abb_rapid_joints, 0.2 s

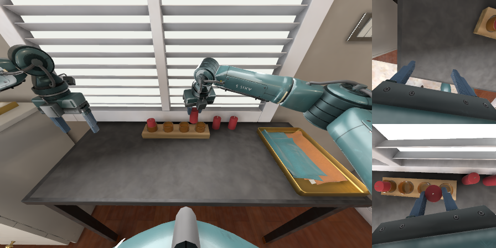R joints 95 21 -87 85 -106 79 -129, 581 -37 145, 43 11 -90, 26 -97 0, 38. L joints 107 67 -92 101 -81 101 -146, 436 357 165, 1 -1 -100, -1 -100 1, 90. Torso joints 255. Base. Head 0 38. Camera 116 0 435, 79 0 -62, 0 -100 0
T_ROB_R: MoveAbsJ [95.5,20.9,-86.6,85.0,-105.5,78.8,-129.5], vmax, fine, tool0;
T_ROB_R: g_MoveTo 38.0;
T_ROB_L: MoveAbsJ [106.6,67.5,-92.0,101.1,-81.0,101.2,-146.0], vmax, fine, tool0;
T_ROB_L: g_MoveTo 90.4;
Set_torso [255.0];
Set_base [0.0,0.0,0.0];
Set_head [0.0,38.1];

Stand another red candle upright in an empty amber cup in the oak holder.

T_ROB_R: MoveAbsJ [95.7,14.9,-86.7,80.4,-105.4,78.6,-129.9], vmax, fine, tool0;
T_ROB_R: g_MoveTo 34.5;
Set_base [0.0,-0.2,0.0];
Set_head [-0.2,38.1];
